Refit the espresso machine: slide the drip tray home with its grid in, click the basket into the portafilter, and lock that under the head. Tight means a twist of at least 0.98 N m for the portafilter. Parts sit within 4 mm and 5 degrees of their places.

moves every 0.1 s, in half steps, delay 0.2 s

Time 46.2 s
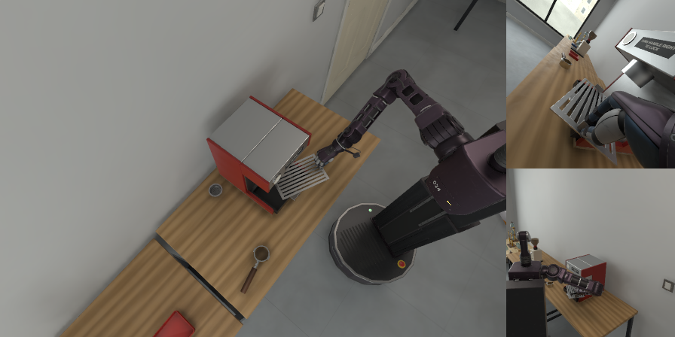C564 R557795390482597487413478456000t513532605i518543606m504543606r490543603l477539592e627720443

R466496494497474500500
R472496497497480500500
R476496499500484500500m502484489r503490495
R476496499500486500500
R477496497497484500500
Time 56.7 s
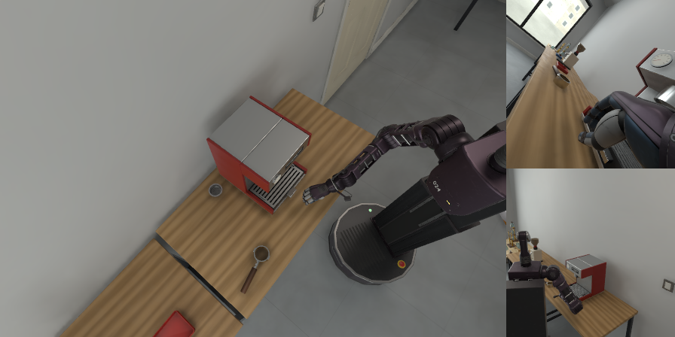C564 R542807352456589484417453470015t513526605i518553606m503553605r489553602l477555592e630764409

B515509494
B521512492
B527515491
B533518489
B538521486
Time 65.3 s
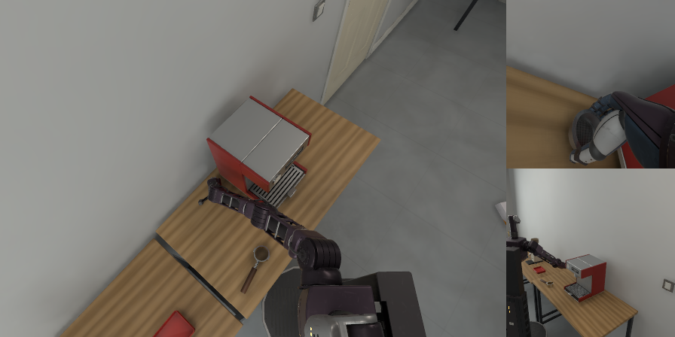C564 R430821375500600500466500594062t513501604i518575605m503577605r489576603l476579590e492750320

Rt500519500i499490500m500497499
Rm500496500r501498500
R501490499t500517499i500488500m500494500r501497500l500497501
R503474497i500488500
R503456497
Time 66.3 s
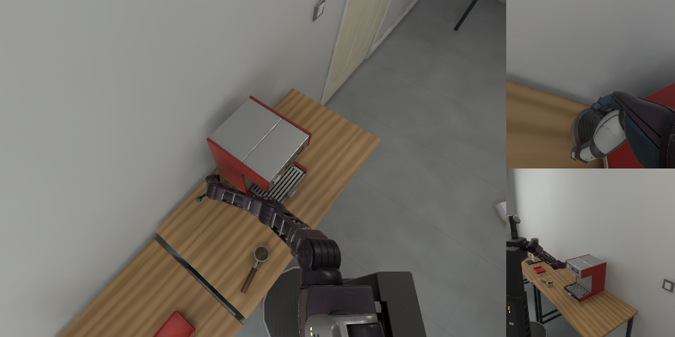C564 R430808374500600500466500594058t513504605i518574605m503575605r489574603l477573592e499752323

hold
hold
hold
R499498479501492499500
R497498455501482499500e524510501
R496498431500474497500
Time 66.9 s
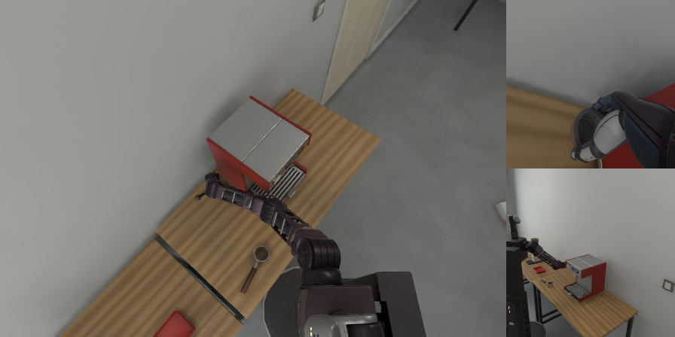C564 R430805374500600500466500594058t513504605i518574605m503575605r489574603l477573592e500751324

R493496417500466497500
R493496408499462499500
R494498407499462499500
R493498408499462496500
R493496408499462496500
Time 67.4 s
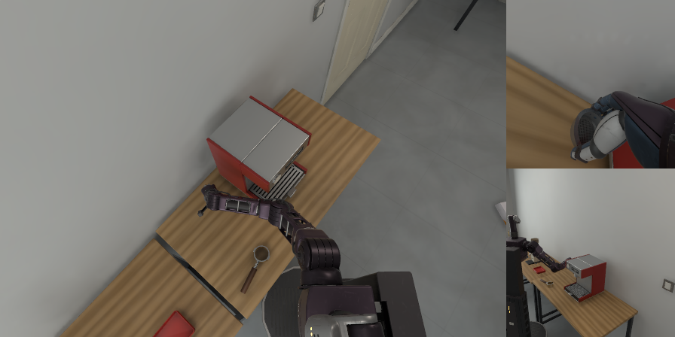C564 R428805356502600501443500582058t513504605i518574605m503575605r489574603l477573592e508756323

R491496407499462496500
R491498407500462497500
R491498407500462497500
R493496405499462496500e497502497
R493496408500462497500
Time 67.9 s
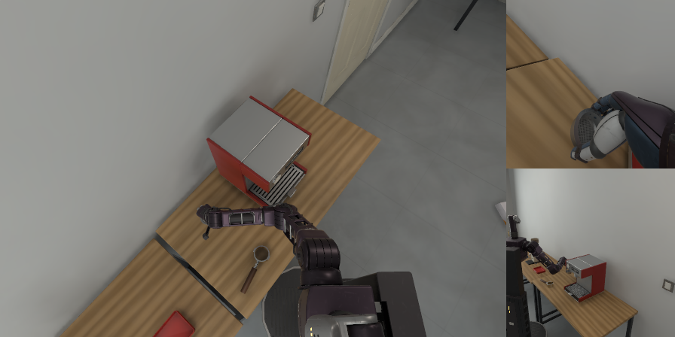C564 R426804332505600502418503557058t513504605i518574605m503575605r489574603l477573592e512759321

R493496408500462497500
R491496407500462497500
R491496407500462497500
R493498405500462497500
R493496405501462499500
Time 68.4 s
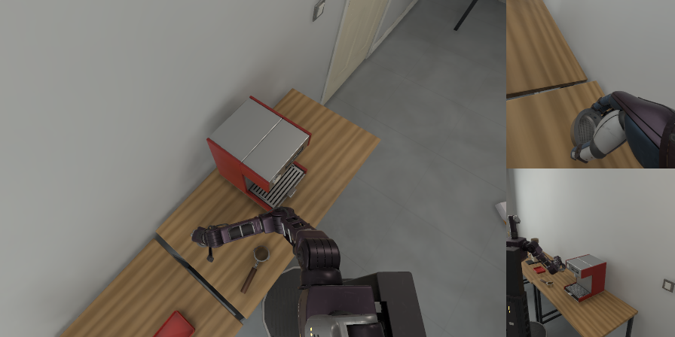C564 R425803307507600504403505525058t513504605i518574605m503575605r489574603l477573592e510760318

R491496407501462499500
R491496407501462499500
R494498407500462497500
R493498408501462496500
R493496405503462497500
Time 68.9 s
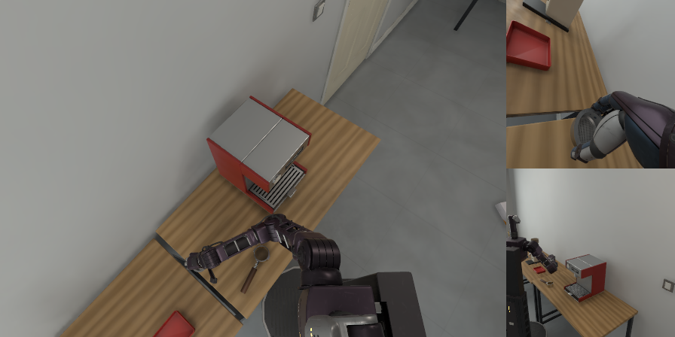C564 R422803282506599508401507489058t513504605i518574605m503575605r489574603l477573592e503762311

R493496408501464499500
R494496421501468499500
R496496439501474499500
R499498465499486499500
hold
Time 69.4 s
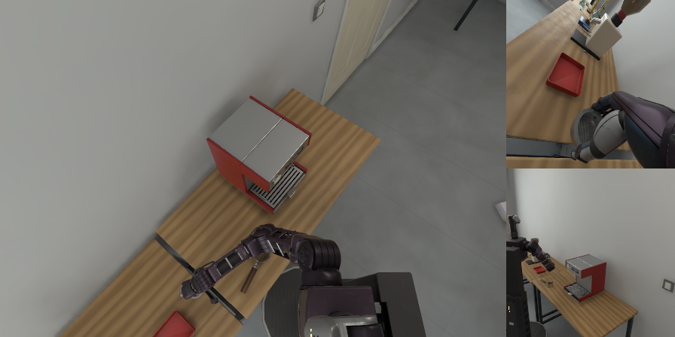C564 R421802258505599513410510457058t513504605i518574605m503575605r489574603l477573592e493762302

hold
R503500500500500500500
R501500499 B499500499
B493499494
B481497483
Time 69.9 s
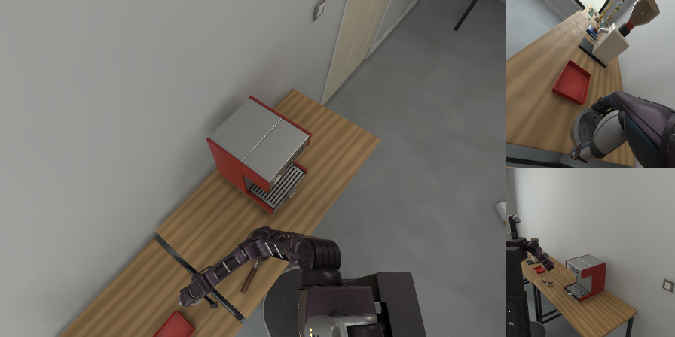C564 R420802254505599512413511451058t513504605i518574605m503575605r489574603l477573592e491761300

B467495470
B455494460
B446493453
B441492447
B439492445
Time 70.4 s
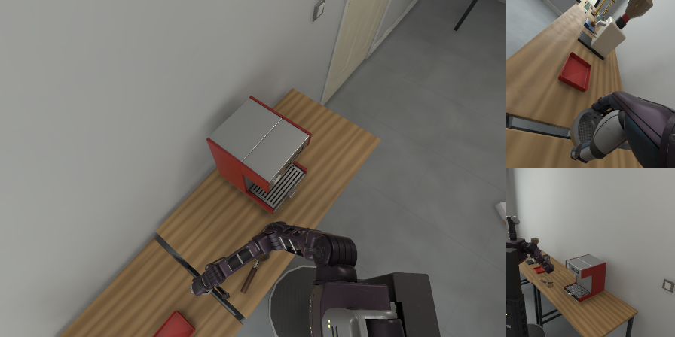C564 R434802265506599512410511458058t513504605i518574605m503575605r489574603l477573592e510761306

B440493446
B446494451
B454494458
B464495467
B477497479
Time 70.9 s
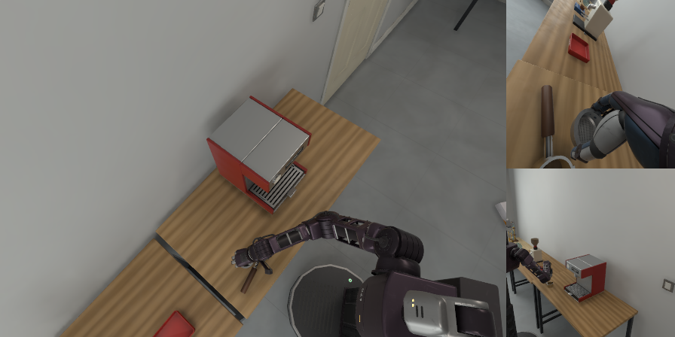C564 R475802289508599510403510477058t513504605i518574605m503575605r489574603l477573592e555761314

B491499491
hold
hold
hold
hold
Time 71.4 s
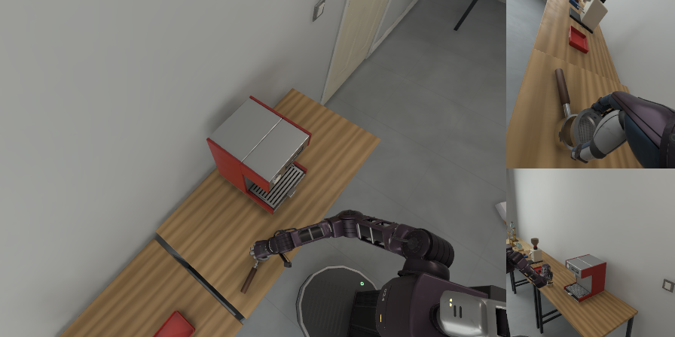C564 R489802295509599510402510483058t513504605i518574605m503575605r489574603l477573592e571761314

hold
hold
hold
hold
R494512497t499518499i500490500r500497500
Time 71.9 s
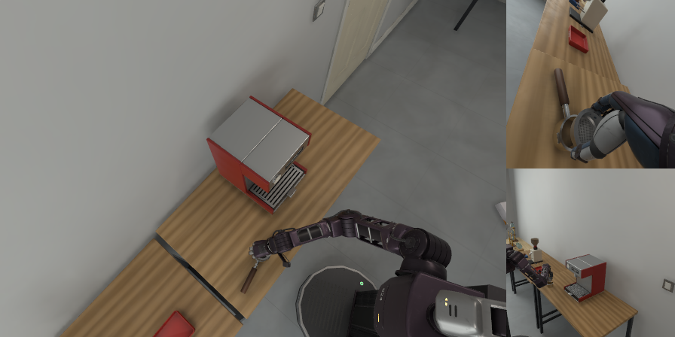C564 R489802295509599510402510483058t513504605i518574605m503575605r489574603l477573592e571761315

R492524497
R493528496
R496526496
R500516497
R501506499
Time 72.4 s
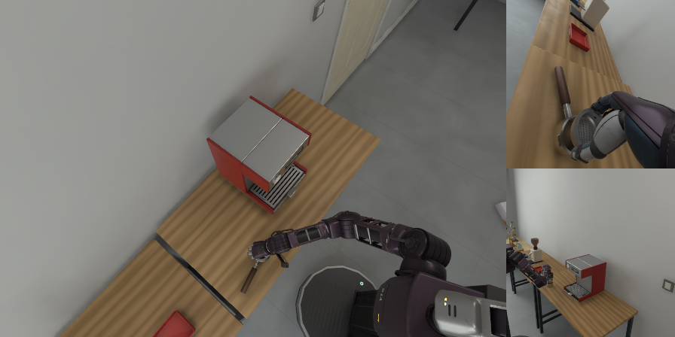C564 R487806295509599510402511483058t512504605i518574606m503576605r489574603l477573592e570762313

R501502499
hold
hold
hold
R501506499497500503500
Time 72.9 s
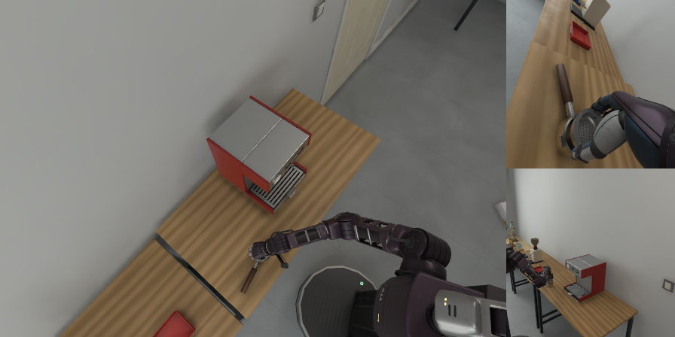C564 R487809295509599510402511483058t512504605i518574606m503576605r489574603l477573592e571762312

R503512500496500504500
R504514501497500503500
R503512500t501518499
R500512497
R499512496
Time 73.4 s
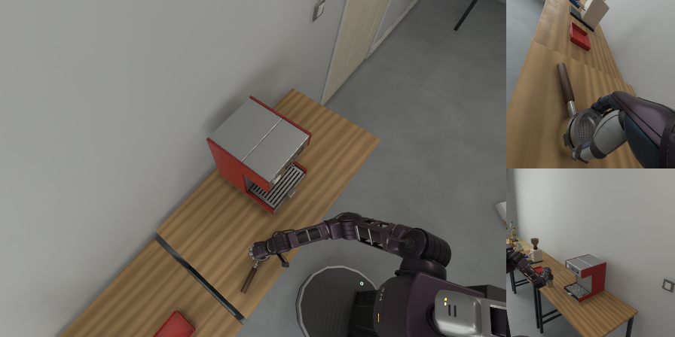C564 R488811295507599508402508483058t512504605i518574606m503576605r489574603l477573592e572763312

hold
R501502499
hold
hold
hold
hold
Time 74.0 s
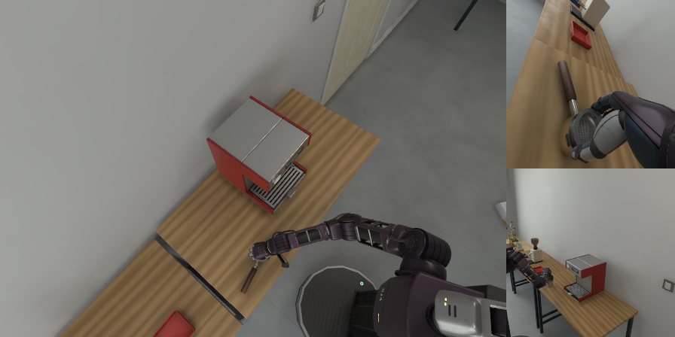C564 R488813295507599508402508483058t513505605i518574606m503575605r489574603l477573592e572763312

hold
R500502500
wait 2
Rt501513500i499492500m500497500
Rt500505500i500497500m500499500r500499500
Rt500499500i500501500m500501500r500501500l500501500
R500500497t499497500i500504500m500504500r500504500l500503499
Rt500496500i500505500m500506500r500506500l500505499
Rt500494500i500508500m500508500r500508500l500508497
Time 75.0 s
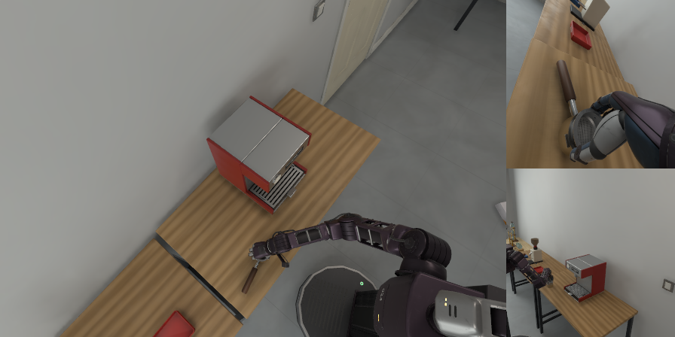C564 R488813295507599508402508483061t513502605i518574605m504575605r489574603l477573592e572763312

Rm500505500l499507497
Rt500498500i499503500m500502500r501503500l499505498
R501498499499500501500
R499494501496500504500
R497490506493500507500
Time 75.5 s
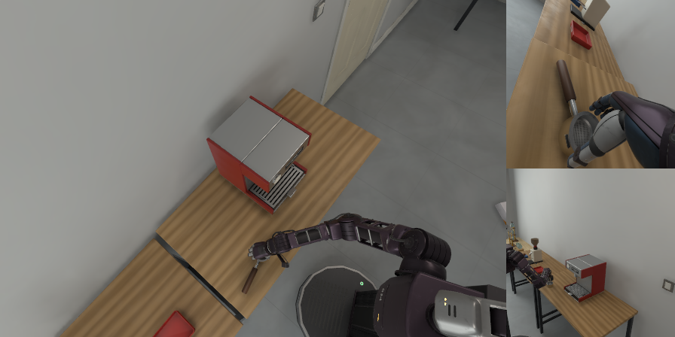C564 R488814295507599507402508483075t513496605i518583605m504583605r489583603l477581589e572763312

R499492507492500508500
R497494506489500508500
hold
hold
hold
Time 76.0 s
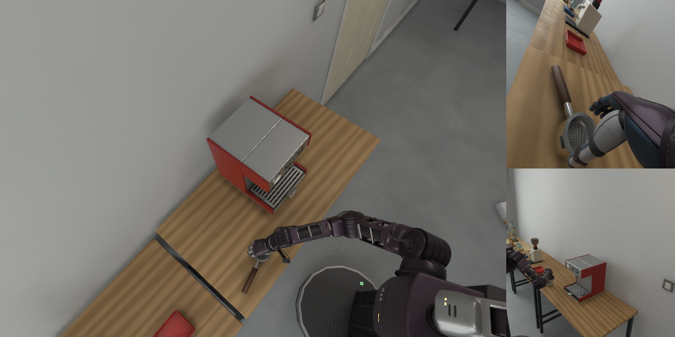C564 R487812297501600500401501483074t513496605i517583606m504583605r490583603l476583589e574763314

R501500499t501511499i500491500m500487500r500488500l500493503
Rt503524500i500487501m500484501r499480500l497488504
Rt504535499i500488500m499486502r498480500l497481505
Rt505540492i500490499m500481495r499480497l498481503
Rt506543480i500494499m501481494r501481495l502482501
Rt506539472m501481493r502482493l504483499
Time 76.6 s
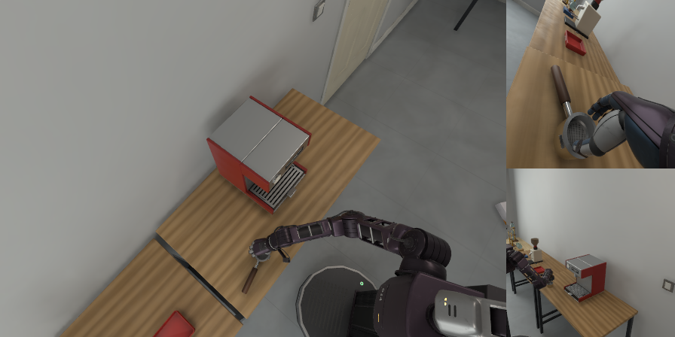C564 R487812297501600500401501483041t515517605i517571606m503569606r489565603l474571593e575763314

Rt505527475m501483491r502483492l506484497
Rm500485490r502485490l506484495
Rm500486488r502486489l506485494
Rm500488487r502487488l505487493
Rm500489486r502489487l504491493
